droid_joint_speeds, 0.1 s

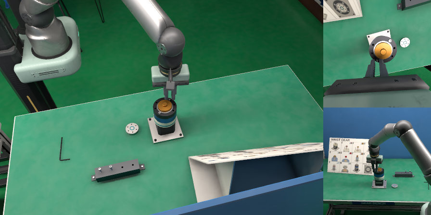R joints 35 38 -15 90 11 54 45, 438 -408 145, 0 0 -100, -99 15 0, 12. Torso joints 522. Camera 291 -962 827, 13 60 -79, 97 -23 -2

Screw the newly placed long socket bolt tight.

[-0.31, 0.07, -0.44, -0.03, 0.34, 0.06, 1.52, 1.00, 0.000]
